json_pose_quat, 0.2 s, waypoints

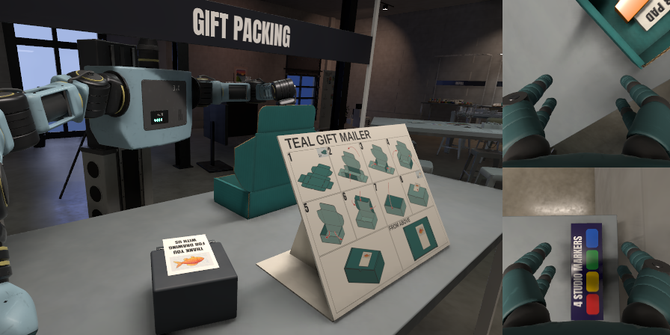R 545 -694 60, 46 -21 -86, -42 -91 0, 91, tips 19 -54 132, 19 54 132, -19 54 131, -19 -54 131. L 457 264 120, 29 0 -96, -91 -32 -27, 88, tips 19 52 131, 19 -52 131, -19 -52 131, -19 52 131. Base. Camera 787 -763 349, -42 87 -26, 89 45 3
{"right": {"position": [0.545, -0.694, 0.060], "rotation": [0.057, 0.943, -0.205, 0.254], "gripper": 0.091, "thumb": [0.019, -0.054, 0.132], "index": [0.019, 0.054, 0.132], "middle": [-0.019, 0.054, 0.131], "ring": [-0.019, -0.054, 0.131]}, "left": {"position": [0.457, 0.264, 0.120], "rotation": [0.086, -0.803, 0.578, -0.119], "gripper": 0.088, "thumb": [0.019, 0.052, 0.131], "index": [0.019, -0.052, 0.131], "middle": [-0.019, -0.052, 0.131], "ring": [-0.019, 0.052, 0.131]}, "base": [0.000, 0.000, 0.000]}

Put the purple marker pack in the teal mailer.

{"right": {"position": [0.543, -0.694, 0.030], "gripper": 0.086, "thumb": [0.019, -0.053, 0.132], "index": [0.019, 0.053, 0.132], "middle": [-0.019, 0.053, 0.131], "ring": [-0.019, -0.053, 0.131]}, "left": {"rotation": [0.085, -0.803, 0.578, -0.119], "gripper": 0.089}}
